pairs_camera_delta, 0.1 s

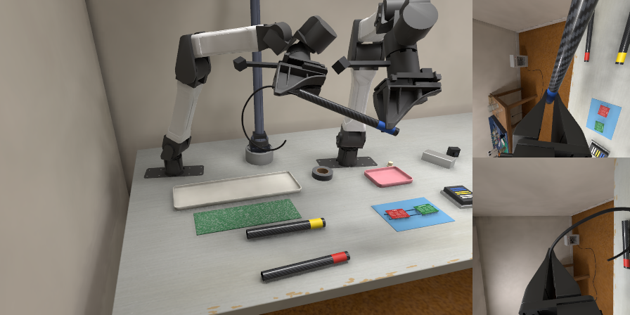R 80 -128 597, -13 66 -74, -18 72 68, 1. L 286 -62 586, -1 98 -21, -1 21 98, 15. Camera 1325, -3 -89 -46

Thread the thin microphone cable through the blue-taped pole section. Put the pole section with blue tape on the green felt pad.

R: position x=+10 y=+3 z=-2 rotation rx=-0.1 ry=+0.3 rz=-0.5 grip=-1 | L: position x=+0 y=+0 z=+0 rotation rx=+0.0 ry=+0.1 rz=+0.1 grip=-10
